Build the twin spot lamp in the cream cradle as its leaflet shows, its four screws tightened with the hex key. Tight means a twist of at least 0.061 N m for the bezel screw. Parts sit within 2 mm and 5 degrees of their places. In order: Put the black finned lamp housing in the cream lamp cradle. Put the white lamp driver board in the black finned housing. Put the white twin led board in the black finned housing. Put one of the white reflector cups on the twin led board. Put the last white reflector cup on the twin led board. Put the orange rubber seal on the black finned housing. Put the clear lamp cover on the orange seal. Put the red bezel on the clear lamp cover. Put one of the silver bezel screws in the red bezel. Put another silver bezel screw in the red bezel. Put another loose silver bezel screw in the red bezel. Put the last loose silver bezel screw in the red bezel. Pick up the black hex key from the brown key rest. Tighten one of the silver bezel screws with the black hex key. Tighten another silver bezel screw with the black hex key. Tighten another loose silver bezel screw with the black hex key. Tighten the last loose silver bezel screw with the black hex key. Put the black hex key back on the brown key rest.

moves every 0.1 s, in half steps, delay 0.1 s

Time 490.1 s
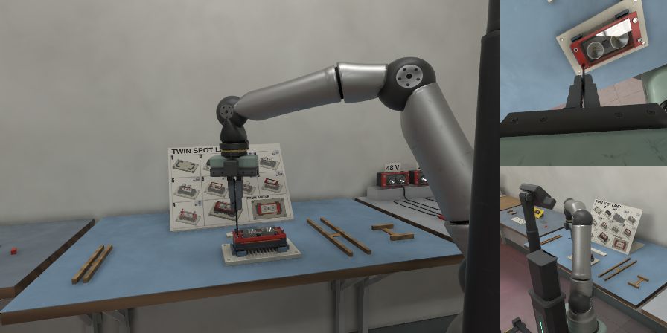C507 R489546421500600500596500473004e574479391

R500502500500608500500
R500502500500608500500
R500502500500608500500
R500502500500608500500
R500502500498608500500
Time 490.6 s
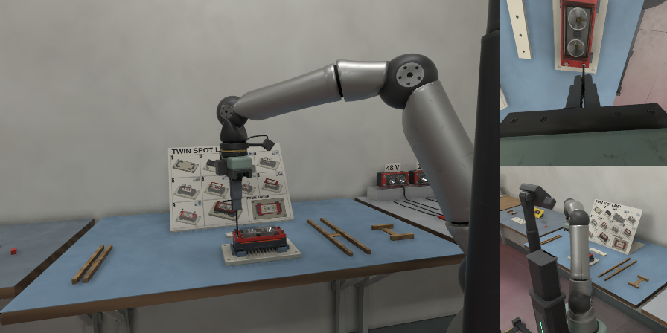C507 R489546421500600500526500403004e572478388

R498502500498608500500
R498502498500608500500
R500502498500608500500
R500502500500608500500
R500502500500608500500
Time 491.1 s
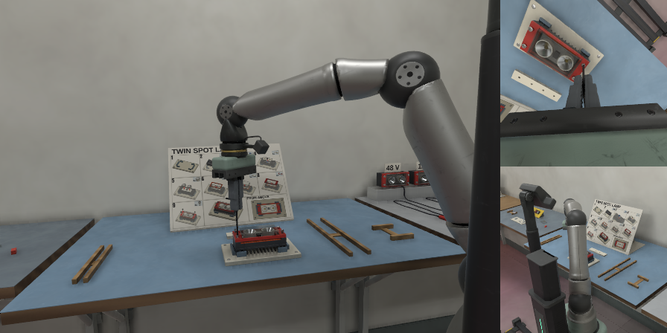C507 R489546421500600500430500428004e571478385

R500502500500608500500
R500502500500606500500
R498502500500606500500
R500502500500608500500
R500502500500608500500
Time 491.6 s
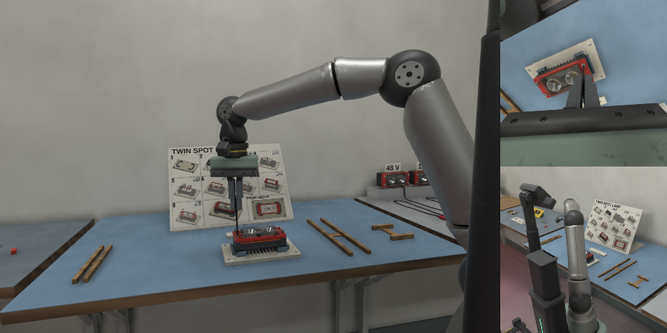C507 R489546421500600500403500522004e570478382

R500502500500608500500
R500502500500608500500
R500502500500608500500
R498502500500600500500
R498496500500562500500
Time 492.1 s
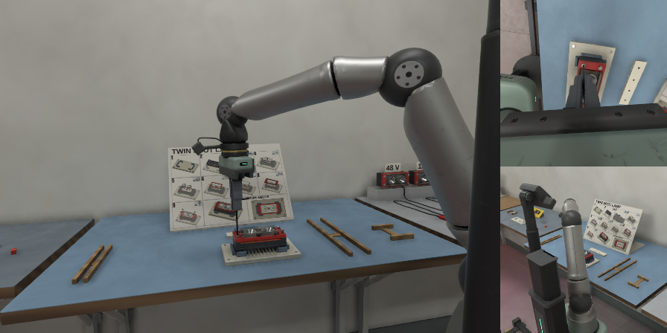C507 R489546421500600500469500595004e569478380

R500490500500514500500
R500490500500458502500
R500494500500414502500
R500498500500394500500
R500500500500392500500
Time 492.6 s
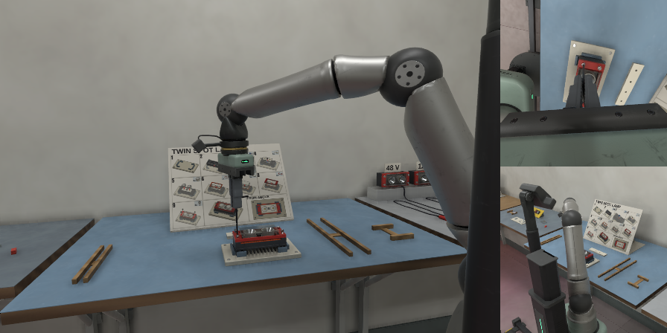C507 R489545421500600500445500584004e569478380

R500500500500392500500
R500500500500394500500
R500500500500392500500
R500500500500392500500
R500500500500392500500
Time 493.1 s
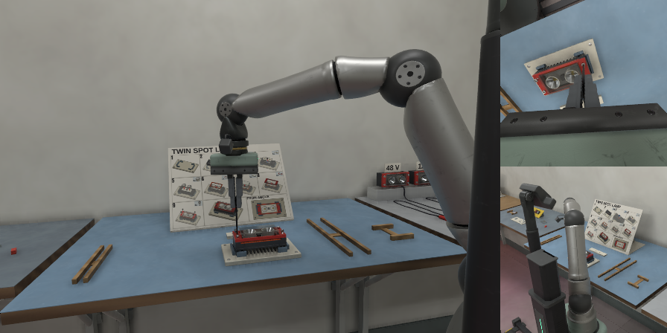C507 R489545421500600500400500496004e570478383

R500500500500392500500
R500500500500392500500
R500500500500394500500
R500500500500392500500e500502504
R500500500500392500500
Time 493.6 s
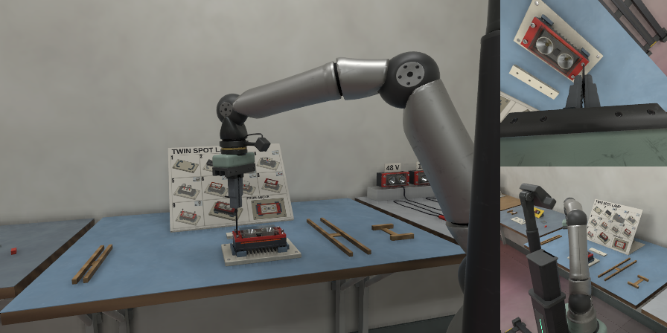C507 R489545421500600500452499412004e572478385

R500500500500392500500
R500500502500392500500
R500500500500392500500
R500500500502392500500
R500500500500392500500
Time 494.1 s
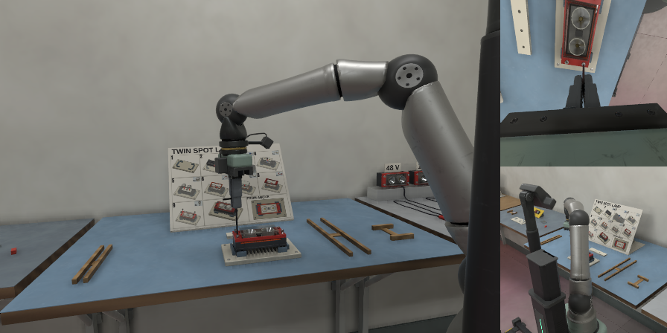C507 R489545421500600500551500414004e572478388

R500500498500392500500
R500500500500394500500
R500500500500394500500
R500500502500392500500
R500500500500392502500
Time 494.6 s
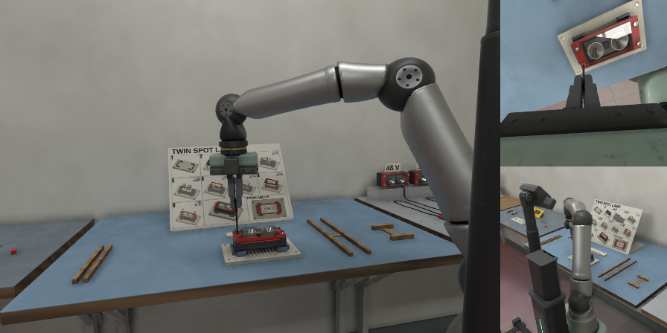C507 R489545421501600500600499499004e573479391

R500500500500392500500
R500500500500400500500
R500506500498438500500
R500512500
R498510498500496500500
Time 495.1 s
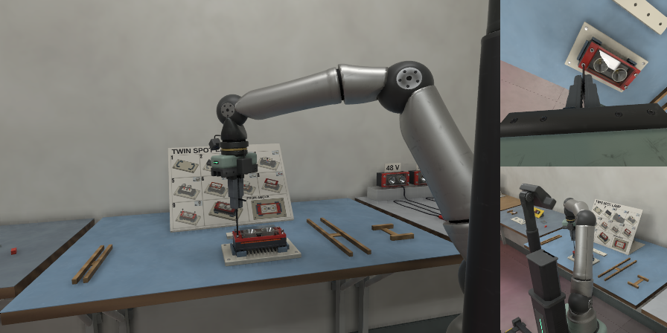C507 R489546421500600500571500571004e575480395

hold
R500502500
hold
R500502500500508500500
R500502500500546500500
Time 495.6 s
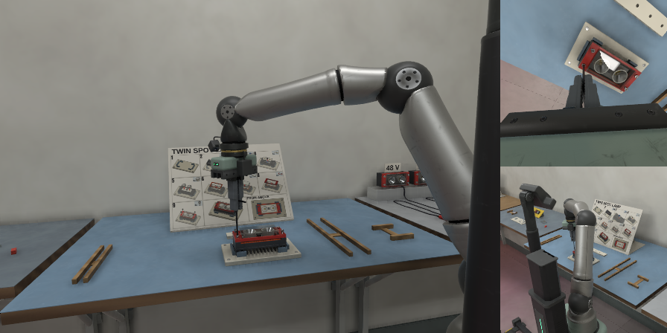C507 R489546421500600500571500571004e575480395

R500502500500588500500
R500502500500606500500
R500502500500606500500
R500502500500606500500
R500502498500608500500
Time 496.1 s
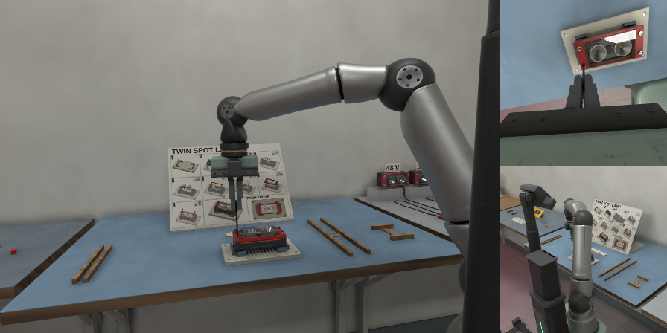C507 R489546421500600500600500493004e574479392

R500502498500608498500
R500502500500606498500
R500502500500606500500
R500502500500608500500
R500502500500608500500
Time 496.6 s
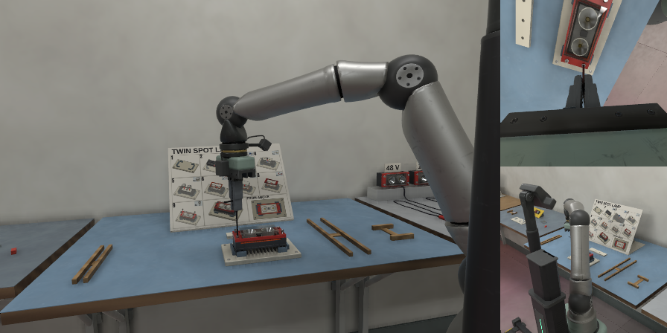C507 R489546421500600500546500411004e572479388

R500502500498608500500
R500502500500606500500
R498502500500606500500
R500502500500608500500
R500502500500608500500
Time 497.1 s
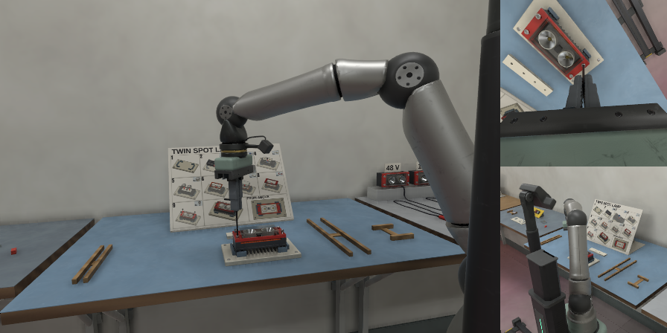C507 R489546421500600500448500415004e571478386

R500502500500608500500
R500502500500608500500
R500502500500606500500
R500502500500606500500
R500502500500608500500
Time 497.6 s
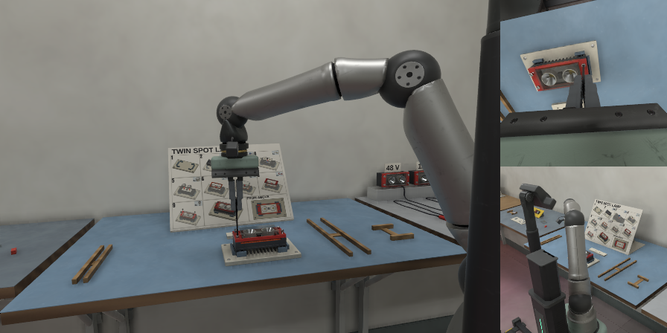C507 R489546421500600500400500501004e570478383

R500502500500600500500
R500496500500562500500
R500490500500514500500
R500490500500460500500
R498494498500418502500
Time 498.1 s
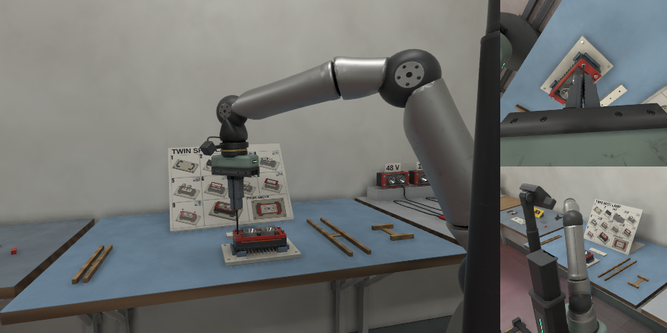C507 R489546421500600500414500550004e569478381

R498498500500400502500
R500500500500398500500
R500500500500398498500
R500500500500406498500
R500508500500442500500
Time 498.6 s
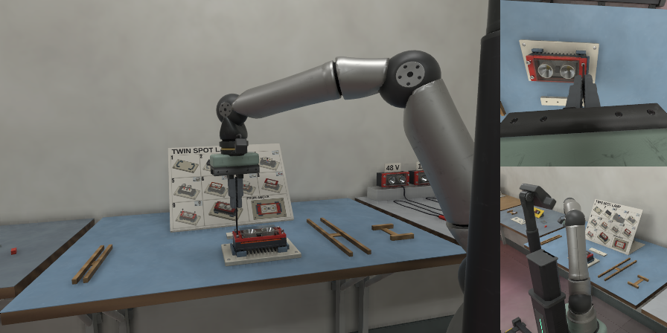C507 R489545421500600500408500460004e571478383

R500512500
R500508500
hold
hold
R500502500500536500500
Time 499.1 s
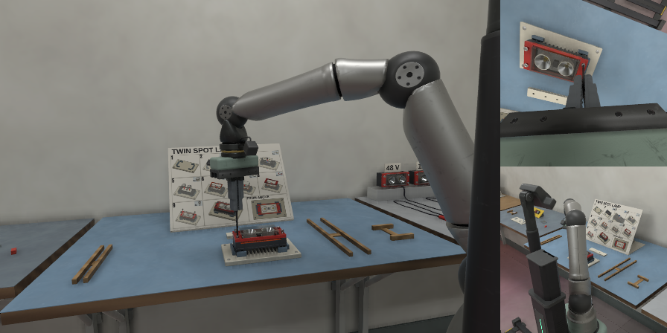C507 R489547421500600500416500446004e571478384

R500502500500572500500
R500502500500584500500
R500502500500584500500
R500502500500576500500
R500502500500566500500
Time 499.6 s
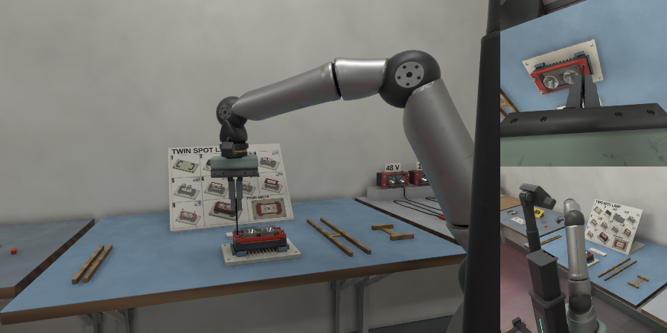C507 R489547421500600500400500508004e570478383

R500502500500554500500
R500502500500542500500
R500502500500534502500
R498502500500528502500
R498502500500518500500
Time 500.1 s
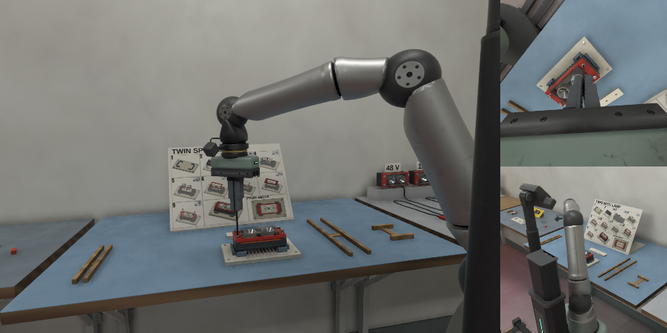C507 R489547421500600500413500548004e570478382

hold
hold
R500502500500476502500
R500500500498458502500e502498496
R500494500498468500500
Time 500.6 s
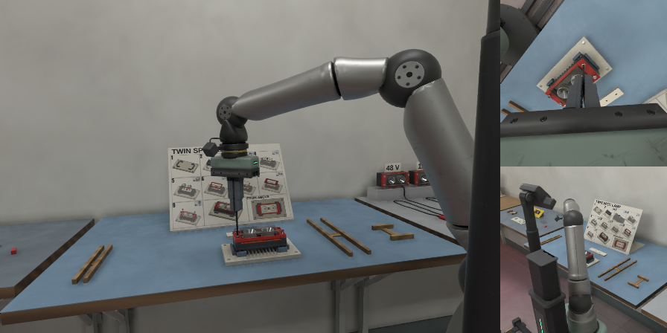C507 R489547421500600500410500543004e570478382

R498488500
R500480500
R500474500
R500482500
hold
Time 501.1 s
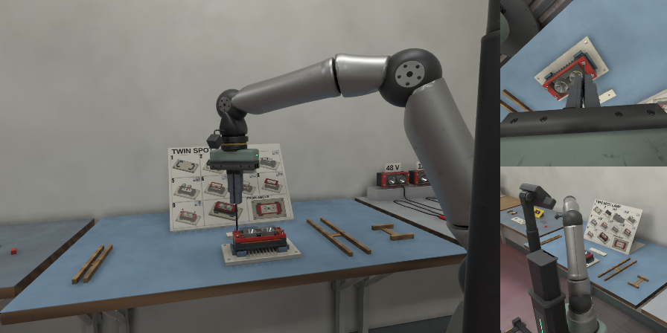C507 R489542421500600500406500534004e569478381

R500500500
hold
R500500500500492500500
R500500502500454500500
R498500506500416500500
R499500508500400500500
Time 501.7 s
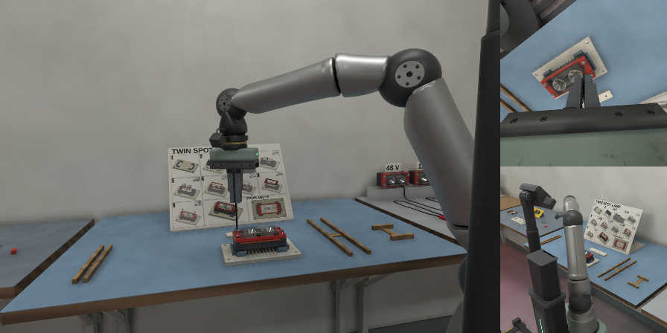C507 R489542421500600500402500519004e570478381

R499502508500396500500
R499500508500394502500
R499500508500394500500
R499500508500394500500
R497500508500396500500
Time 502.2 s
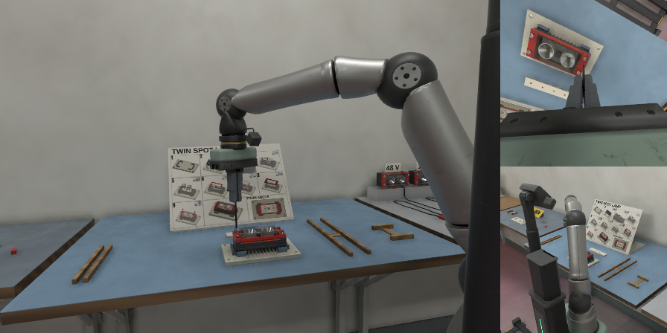C507 R488542424500600500430500429004e570478385

R499500508500396500500
R499500508500394500500
R499500508500394500500
R499500508500394500500
R499500508500394500500
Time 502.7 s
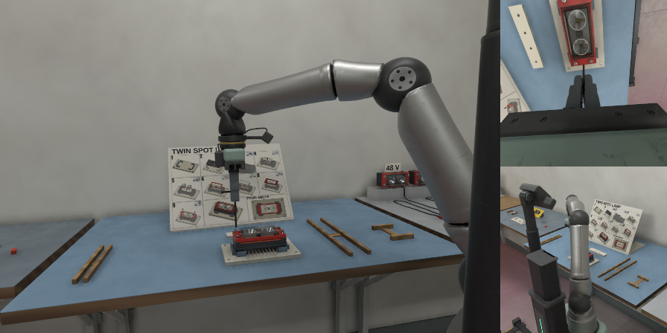C507 R488542426500600500523500403004e570480389

R499500508500396500500
R499500508500396500500
R499500508500394502500
R499500508500394502500
R499500508500396500500
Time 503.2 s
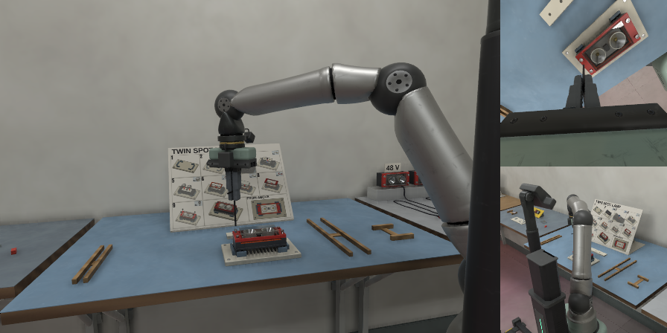C507 R487542428500600500595500468004e571481394

R499500508500396500500
R498500506500402500500
R498500504500438500500
hold
hold
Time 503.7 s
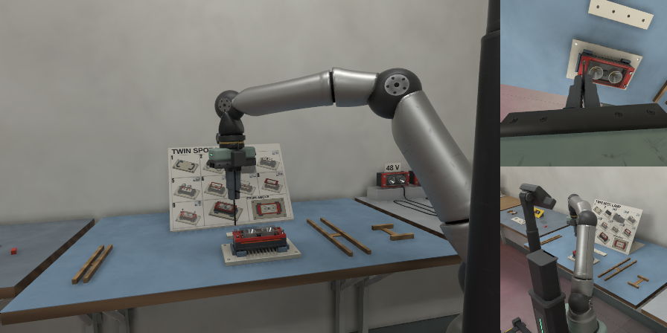C507 R487542430500600500586500551004e572482399

hold
R502510500500500500500
R502518500
R500520500
R500516500
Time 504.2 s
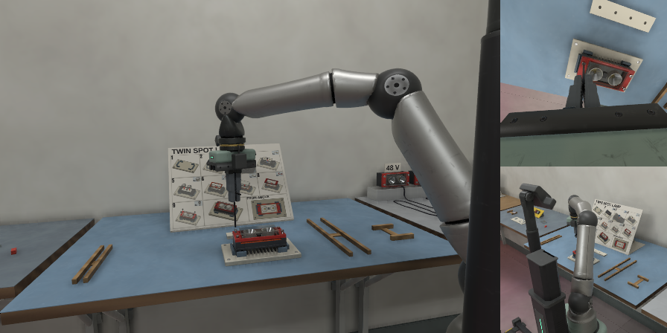C507 R487544430500600500585500552004e572482399

R500508500
hold
hold
R500502500500544500500
R500502500500588500500
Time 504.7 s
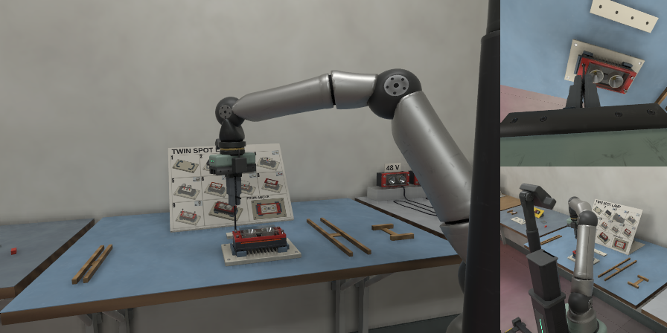C507 R487546430500600500588500548004e572482399

R500502500500602500500
R500502500500604500500
R500502500500604500500
R500502500500604498500
R500502500500604498500
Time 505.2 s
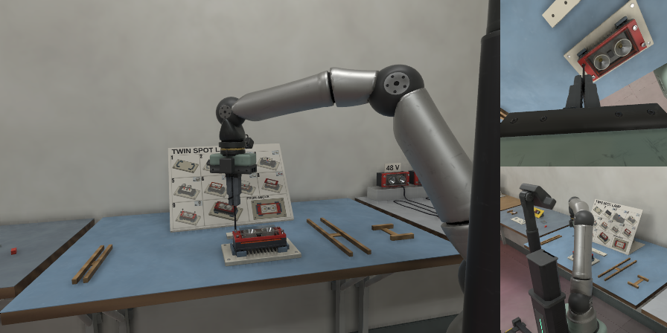C507 R487546430500600500589500454004e571481395

R500502500500604500500
R500502498500604500500
R500502498500604500500
R500502500500602500500
R500502500500602500500
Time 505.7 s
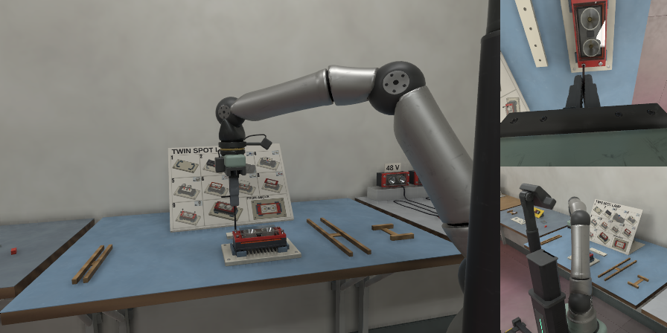C507 R487546430500600501510501400004e569481391

R498502500498604500500
R500502500498604500500
R500502500500604500500
R500502498500604500500
R500502500500604500500
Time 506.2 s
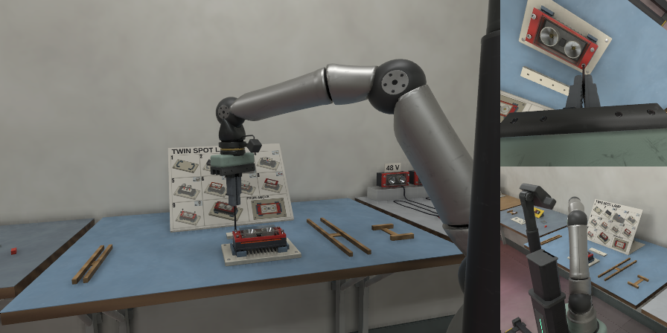C507 R487546430500600500422500438004e567480388

R500502500500604500500
R500502500500604500500
R500502500498604500500
R498502500498602500500
R498502498500602500500
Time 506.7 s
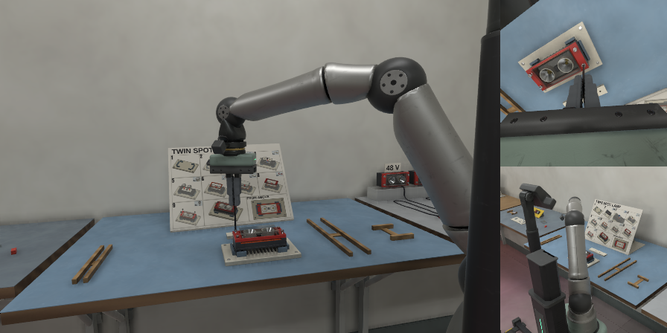C507 R487546430500600500405500532004e566480386

R500502498500604500500
R500502498500604500500
R500502500500604500500e489500483
R498502500500596500500
R500496500500560500500
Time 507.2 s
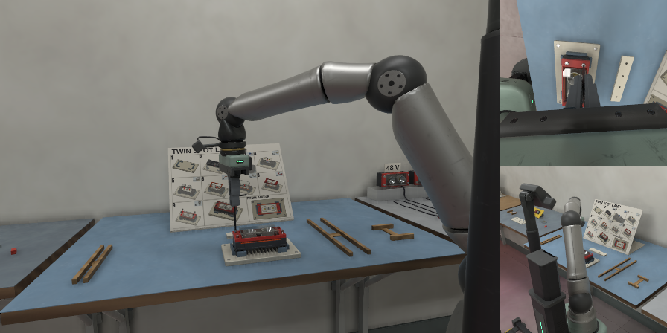C507 R487546430500600500474500597004e564480382

R500490500500514500500
R500490500500458500500
R498494500500412502500
R500498500500394500500
R500500500500394500500
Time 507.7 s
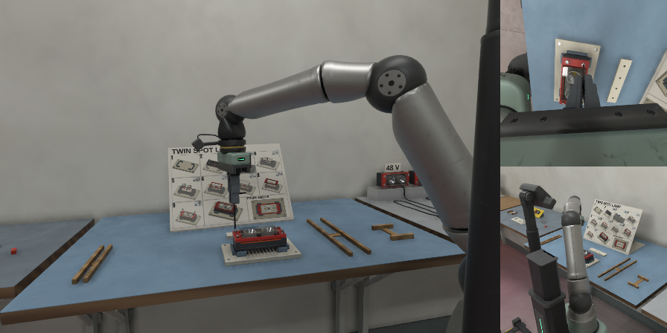C507 R487544430500600500449500586004e564480382

R500500500500394500500
R500500500500392500500
R500500500500392500500
R500500500500392500500
R500500500500392500500
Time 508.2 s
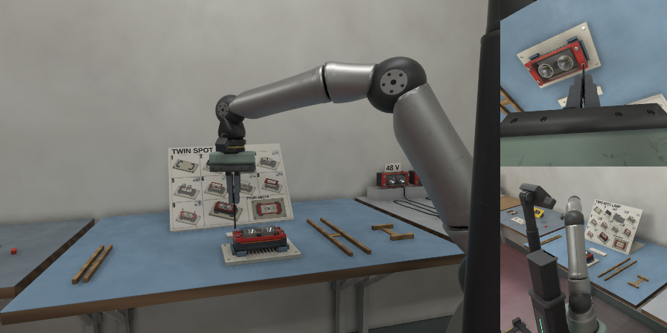C507 R487544430500600500400500501004e566480385

R500500500500394498500
R500500500500394498500
R500500500500392500500
R500500500500392500500
R500500500500392500500
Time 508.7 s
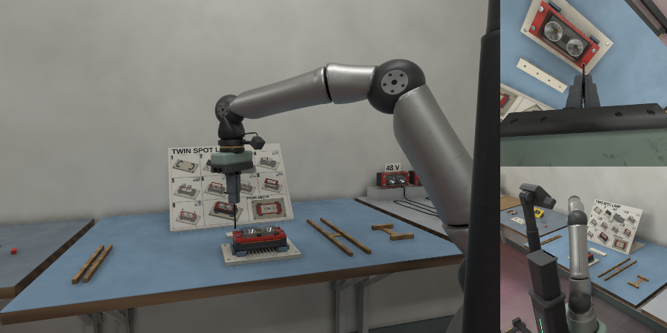C507 R487544430500600500448500415004e567480388

R500500500500392500500
R500500500500392500500
R500500500500394500500
R500500500500394500500
R500500500500392500500
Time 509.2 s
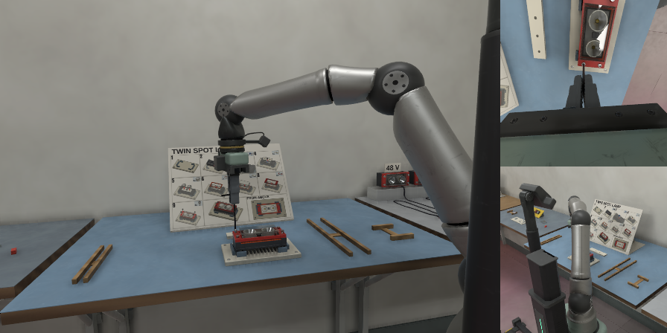C507 R487544430500600500546500411004e569481392

R500500500500392500500
R500500500500392500500
R500500500500392500500
R500500500500392500500
R500500500500394500500
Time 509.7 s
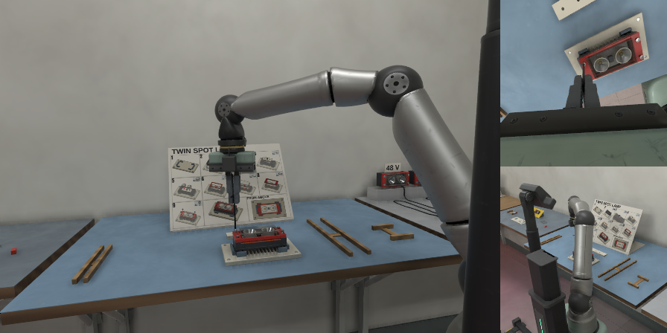C507 R487544430500600500600500494004e571481396

R500500500500394500500
R500502500500400500500e505502510
R500506500500438500500
R500512500500478500500
hold
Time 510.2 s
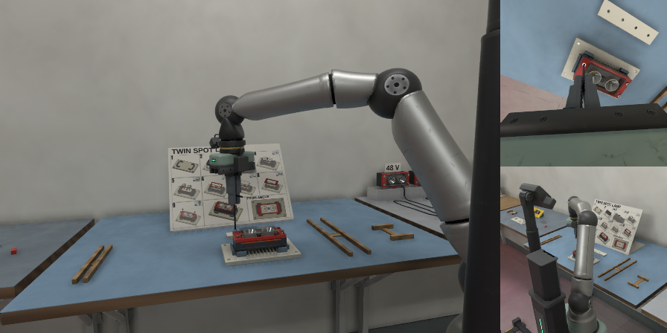C507 R487545430500600501575499567004e572482399

hold
R500502500
hold
R500502500500508500500
R500502500500546500500
R500502500500588500500
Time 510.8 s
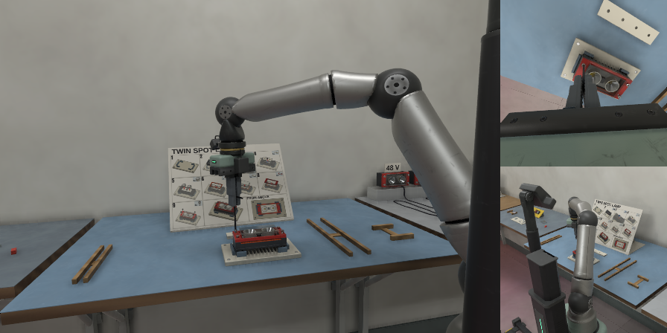C507 R487546430500600500579500562004e572482399

R500502500500606500500
R500502500500608500500
R500502500500606500500
R500502500500608500500
R500502500500608500500
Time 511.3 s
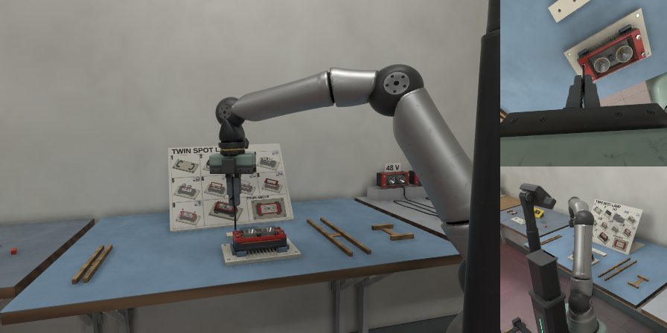C507 R487546430500600500595500468004e571481395

R500502500500608500500
R500502500500608500500
R500502500500606500500
R500502500500606500500
R498502500498608500500
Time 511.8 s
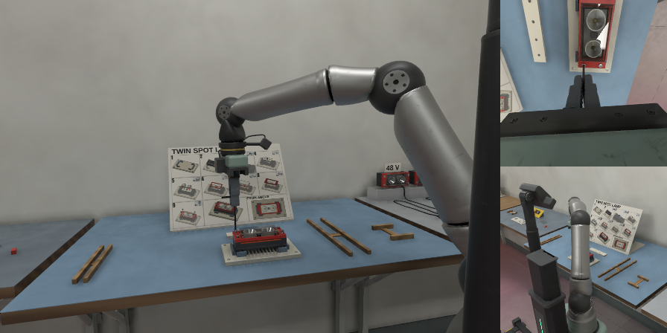C507 R487546430500600500521501402004e569480391

R498502500498608500500
R500502500500608500500
R500502500500608500500
R500502500500608500500
R500502500500608500500
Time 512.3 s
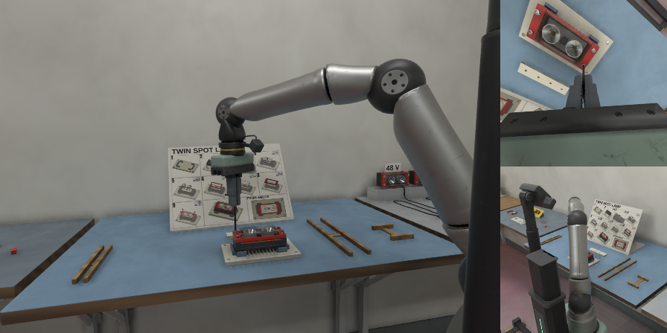C507 R487546430500600500427500432004e567480388

R500502500500608500500
R500502500500606500500
R500502500500606500500
R500502500500608500500
R500502500500608500500
